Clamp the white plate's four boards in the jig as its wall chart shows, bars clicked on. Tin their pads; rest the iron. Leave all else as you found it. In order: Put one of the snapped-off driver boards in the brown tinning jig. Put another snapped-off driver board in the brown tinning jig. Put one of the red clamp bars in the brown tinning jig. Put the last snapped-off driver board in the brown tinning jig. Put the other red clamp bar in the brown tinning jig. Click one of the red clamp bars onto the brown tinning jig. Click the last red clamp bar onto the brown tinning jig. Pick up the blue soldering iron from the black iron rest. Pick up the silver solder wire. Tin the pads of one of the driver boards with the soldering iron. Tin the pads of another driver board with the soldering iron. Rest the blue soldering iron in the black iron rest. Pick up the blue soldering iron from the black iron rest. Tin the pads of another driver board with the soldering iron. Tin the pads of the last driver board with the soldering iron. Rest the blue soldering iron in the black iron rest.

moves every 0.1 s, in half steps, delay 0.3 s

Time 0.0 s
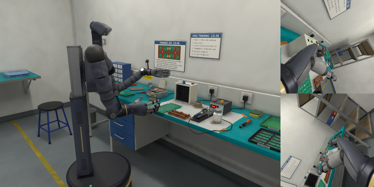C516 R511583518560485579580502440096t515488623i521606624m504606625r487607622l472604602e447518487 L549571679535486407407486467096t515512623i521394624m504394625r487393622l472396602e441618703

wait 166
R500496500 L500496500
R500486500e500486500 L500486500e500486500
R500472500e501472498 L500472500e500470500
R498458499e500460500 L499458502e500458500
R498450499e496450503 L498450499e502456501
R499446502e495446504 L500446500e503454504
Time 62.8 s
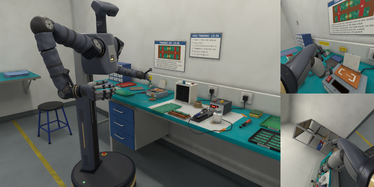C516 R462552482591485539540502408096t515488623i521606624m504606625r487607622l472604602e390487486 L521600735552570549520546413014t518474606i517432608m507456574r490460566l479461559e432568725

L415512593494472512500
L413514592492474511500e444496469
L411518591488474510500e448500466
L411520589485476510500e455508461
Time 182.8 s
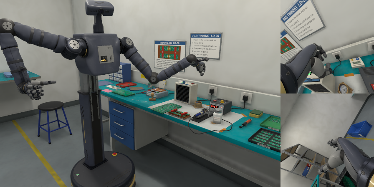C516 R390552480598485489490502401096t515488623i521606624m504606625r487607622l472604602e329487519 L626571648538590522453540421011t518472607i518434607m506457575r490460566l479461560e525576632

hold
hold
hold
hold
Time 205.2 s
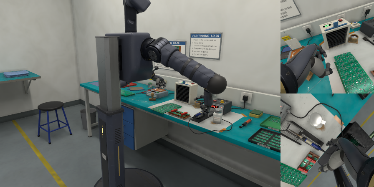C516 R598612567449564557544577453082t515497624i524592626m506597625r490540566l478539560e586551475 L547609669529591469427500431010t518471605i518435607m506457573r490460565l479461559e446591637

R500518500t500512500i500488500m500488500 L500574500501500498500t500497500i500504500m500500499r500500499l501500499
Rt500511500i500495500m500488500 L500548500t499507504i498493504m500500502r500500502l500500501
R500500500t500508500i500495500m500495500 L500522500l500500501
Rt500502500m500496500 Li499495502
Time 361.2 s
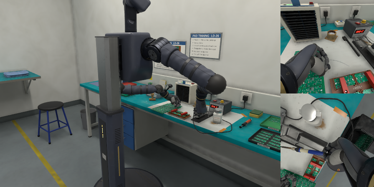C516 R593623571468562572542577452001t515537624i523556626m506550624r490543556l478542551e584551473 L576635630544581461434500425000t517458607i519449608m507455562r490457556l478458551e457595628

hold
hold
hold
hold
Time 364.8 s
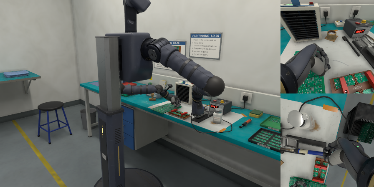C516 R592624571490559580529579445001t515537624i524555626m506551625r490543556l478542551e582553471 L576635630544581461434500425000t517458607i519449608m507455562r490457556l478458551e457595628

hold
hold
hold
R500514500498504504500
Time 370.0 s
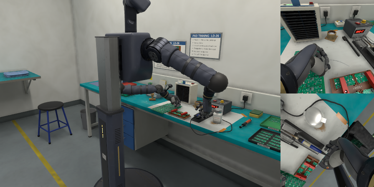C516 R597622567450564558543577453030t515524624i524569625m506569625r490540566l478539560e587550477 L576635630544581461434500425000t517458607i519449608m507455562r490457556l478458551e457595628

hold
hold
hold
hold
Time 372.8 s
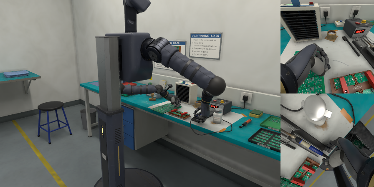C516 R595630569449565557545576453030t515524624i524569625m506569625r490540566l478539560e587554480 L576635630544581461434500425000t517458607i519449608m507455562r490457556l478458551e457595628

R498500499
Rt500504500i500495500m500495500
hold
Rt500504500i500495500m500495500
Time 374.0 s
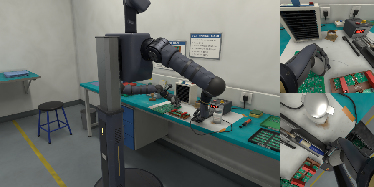C516 R594632570449565557545576453010t515532624i524557626m506557626r490540566l478539560e587555481 L576635630544581461434500425000t517458607i519449608m507455562r490457556l478458551e457595628

Rt501515496i498496498m500496497r500501498l501501498
Rt502522493i498493496m499494495r500500497
Rt502521493i498491496m499492495r500500497l501500497
Rt501513496i499493497m500494497r500500497l500500497
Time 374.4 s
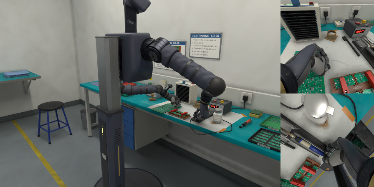C516 R594632570449565557545576453008t515531624i524554626m506553625r490540566l479539560e587555481 L576635630544581461434500425000t517458607i519449608m507455562r490457556l478458551e457595628

R500500500r500500497
Rr500500497l500500498
Rr500500497l501501498
hold
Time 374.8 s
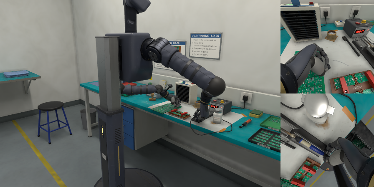C516 R594632570449565557545576453006t515533624i524555625m506554625r490540562l479540556e587555481 L576635630544581461434500425000t517458607i519449608m507455562r490457556l478458551e457595628

Rr500501498l500501498
hold
R500488500t502514495r499501498l500501498
R500472500
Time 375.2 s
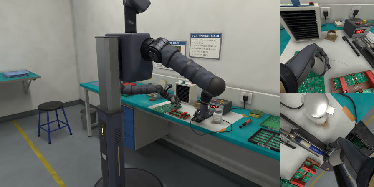C516 R594632570449565557545576453006t515533624i524555625m507554625r490540559l479540553e587555481 L576635630544581461434500425000t517458607i519449608m507455562r490457556l478458551e457595628

R500454500
R500440500t501515495i498491497m499494497r500502499l500500499
R496432503497500505500t500514496
R492428507496502512500t500516495i498490496
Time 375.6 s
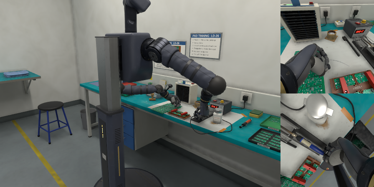C516 R594628570449565557545576453006t516534624i524556626m507554625r490541556l479542551e587554480 L576635630544581461434500425000t517458607i519449608m507455562r490457556l478458551e457595628

R486430513492508523500t501518494i497489496m499493497
R479436518490512533500t501520493i497489495m499492496
R475440523489514539500
R473442522488514541500i498488495
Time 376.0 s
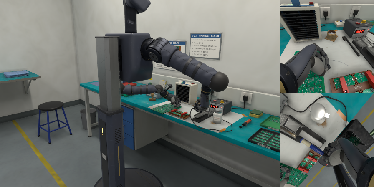C516 R593613571446563556539578451006t516534624i524555626m507554625r490543556l478542551e589549479 L576635630544581461434500425000t517458607i519449608m507455562r490457556l478458551e457595628

R473442522488514541500
R473446522488512541500
R475450523488512541500
R476456524486514540500
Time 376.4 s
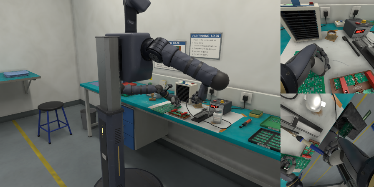C516 R587600575436552557511580441005t516534624i524555625m506554625r490543556l478542551e592549485 L576635630544581461434500425000t517458607i519449608m507455562r490457556l478458551e457595628

R478464525487514538500
R482470526489514539500
R483476527488514541500e504510531
R485484528488514541500
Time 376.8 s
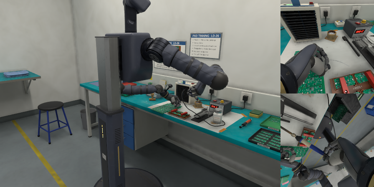C516 R582589580429538560482572433005t516534624i524555625m506554625r490543556l478542551e594551492 L576635630544581461434500425000t517458607i519449608m507455562r490457556l478458551e457595628

R487488529487514538500
R485490528487514538500e497516528
R485490528489514539500e501506523
R485490528489514539500e500508522
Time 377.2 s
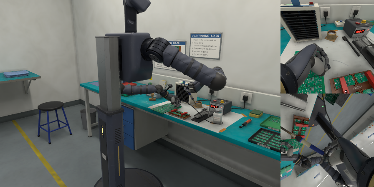C516 R578584587427522565456556430005t516534624i524555625m506554625r490543556l478542551e595554499 L576635630544581461434500425000t517458607i519449608m507455562r490457556l478458551e457595628

R488490528487514538500
R488490528487514538500
R488490523490512531500
R491492518495508522500
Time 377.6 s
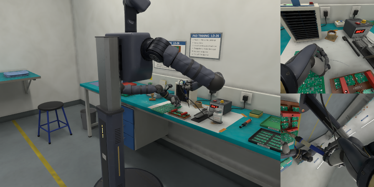C516 R575581593429508570435534432005t515534624i524555625m506554625r490543556l478542551e595556504 L576635630544581461434500425000t517458607i519449608m507455562r490457556l478458551e457595628

R495496509496504512500
R497500501497502505500
R498500499
hold
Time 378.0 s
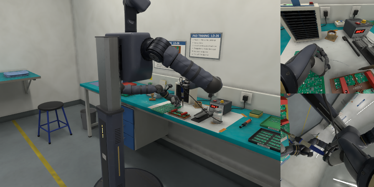C516 R573579598434498575425515435005t515534624i524555625m506554625r490543556l478541551e593560508 L576635630544581461434500425000t517458607i519449608m507455562r490457556l478458551e457595628

hold
Rt502520492m499493497
hold
hold
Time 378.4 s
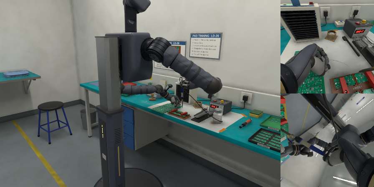C516 R573579598435498576425513435005t515534624i524555625m506554625r490543556l478542551e592561508 L576635630544581461434500425000t517458607i519449608m507455562r490457556l478458551e457595628

hold
hold
hold
hold
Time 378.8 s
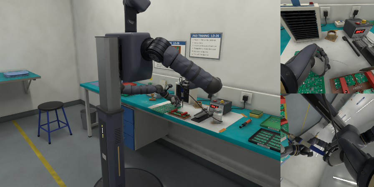C516 R573579598435498576425514435005t515534624i524555625m506554625r490543556l478542551e592561508 L576635630544581461434500425000t517458607i519449608m507455562r490457556l478458551e457595628

hold
hold
hold
hold
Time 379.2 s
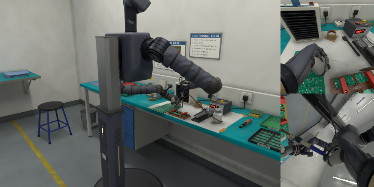C516 R573579598435498576425514435005t515534624i524555625m506554625r490543556l478542551e592561508 L576635630544581461434500425000t517458607i519449608m507455562r490457556l478458551e457595628

hold
hold
hold
hold
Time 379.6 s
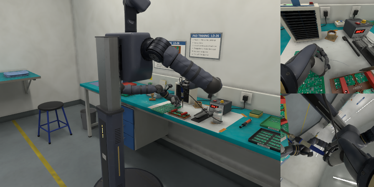C516 R573579598435498576425514435005t515534624i524555625m506554625r490543556l478542551e592561508 L576635630544581461434500425000t517458607i519449608m507455562r490457556l478458551e457595628

hold
hold
hold
hold
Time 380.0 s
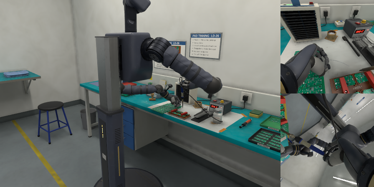C516 R573579598435498576425514435005t515534624i524555625m506554625r490543556l478542551e592561508 L576635630544581461434500425000t517458607i519449608m507455562r490457556l478458551e457595628

hold
hold
hold
hold
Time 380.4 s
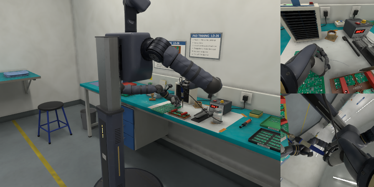C516 R573579598435498576425514435005t515534624i524555625m506554625r490543556l478541551e592561508 L576635630544581461434500425000t517458607i519449608m507455562r490457556l478458551e457595628

hold
hold
hold
hold
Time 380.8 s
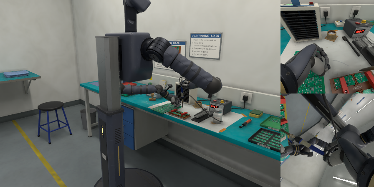C516 R573579598435498576425514435005t515534624i524555625m506554625r490543556l478542551e592561508 L576635630544581461434500425000t517458607i519449608m507455562r490457556l478458551e457595628

R494500512
R486500527
R484502535
R485506533
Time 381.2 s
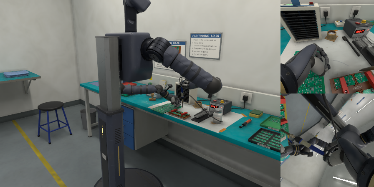C516 R573579598435498576425514435005t515534624i524555625m506554625r490543556l478541551e592561508 L576635630544581461434500425000t517458607i519449608m507455562r490457556l478458551e457595628

R490512524
R494518512
R497514505
hold
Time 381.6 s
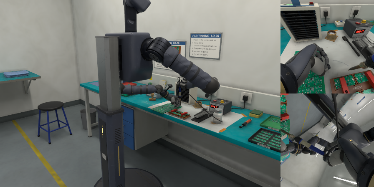C516 R570580605434498575425514435005t515534624i524555625m506554625r490543556l478542551e592562513 L576635630544581461434500425000t517458607i519449608m507455562r490457556l478458551e457595628

hold
hold
hold
hold
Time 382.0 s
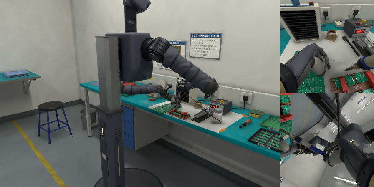C516 R570583606434498576425514435005t515534624i524555625m506554625r490543556l478542551e591563515 L576635630544581461434500425000t517458607i519449608m507455562r490457556l478458551e457595628

hold
hold
R523498499i497488495
R542498497
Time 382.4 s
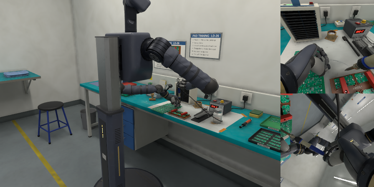C516 R570583606435498576425514435005t515534624i524555625m506554625r490543556l478542551e591563515 L576635630544581461434500425000t517458607i519449608m507455562r490457556l478458551e457595628

R535498498
R509498500
R474498502
R451496499
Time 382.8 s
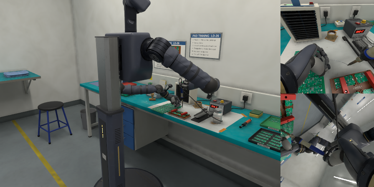C516 R575583605435498576425514435005t515534624i524555625m506554625r490543556l478542551e592562516 L576635630544581461434500425000t517458607i519449608m507455562r490457556l478458551e457595628

R458498485
R478500468
R487502457
R487502452
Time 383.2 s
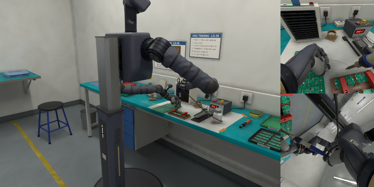C516 R569582605434498576425514435005t515534624i524555625m506554625r490543556l478542551e591563515 L576635630544581461434500425000t517458607i519449608m507455562r490457556l478458551e457595628

R485502451
R484502453
R486504459
R489510465
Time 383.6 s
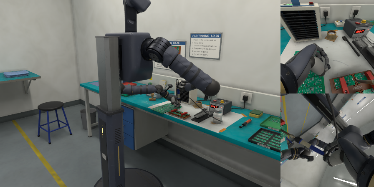C516 R566582596435498576425514436005t515534624i524555625m506554625r490543556l478541551e590563505 L576635630544581461434500425000t517458607i519449608m507455562r490457556l478458551e457595628

R495516479t502521493i497489496m500490495
R497520492
hold
R499504502
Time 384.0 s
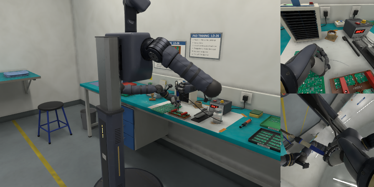C516 R563584588435498576425514436005t515534624i524555625m506554625r490543556l478541551e589562496 L576635630544581461434500425000t517458607i519449608m507455562r490457556l478458551e457595628

hold
hold
hold
hold
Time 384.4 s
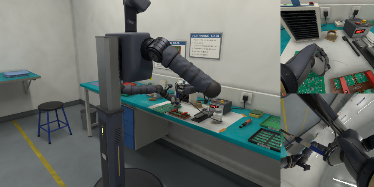C516 R563586587435498576425514435005t515534624i524555626m507554625r490543556l478541551e588563496 L576635630544581461434500425000t517458607i519449608m507455562r490457556l478458551e457595628

hold
hold
hold
hold
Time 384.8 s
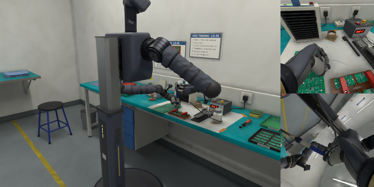C516 R563586587435498576425514435005t515534624i524555626m507554625r490543556l478541551e588563496 L576635630544581461434500425000t517458607i519449608m507455562r490457556l478458551e457595628

hold
hold
hold
hold
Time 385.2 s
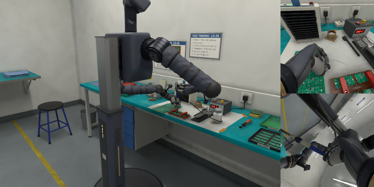C516 R563586587435498576425514435005t515534624i524555626m507554625r490543556l478541551e588563496 L576635630544581461434500425000t517458607i519449608m507455562r490457556l478458551e457595628

hold
hold
hold
hold
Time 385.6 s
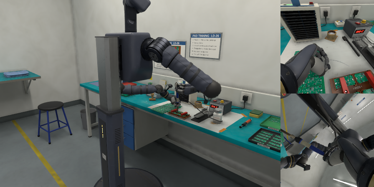C516 R563586587435498576425514435005t515534624i524555626m507554625r490543556l478541551e588563496 L576635630544581461434500425000t517458607i519449608m507455562r490457556l478458551e457595628

hold
hold
hold
hold
